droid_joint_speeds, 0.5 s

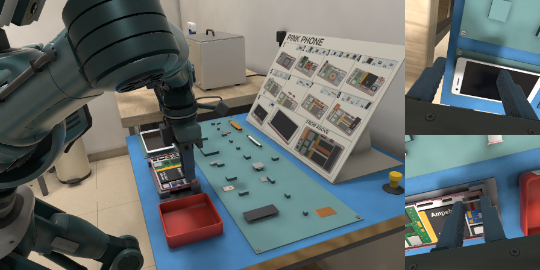R joints 128 44 -125 128 -73 69 73, 347 -169 42, 0 0 -100, 0 -100 0, 21. L joints 133 40 -127 122 -65 70 66, 370 163 74, 0 0 -100, -1 -100 0, 66. Torso joints 264. Base. Camera 222 -735 376, 26 88 -40, 95 -31 -9

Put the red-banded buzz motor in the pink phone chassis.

[-0.04, -0.02, -0.02, -0.01, -0.03, -0.03, 0.03, 0.84, 0.00, 0.00, 0.00, 0.00, 0.00, 0.00, 0.00, 0.40, 0.000, 0.000, 0.000, 0.000]
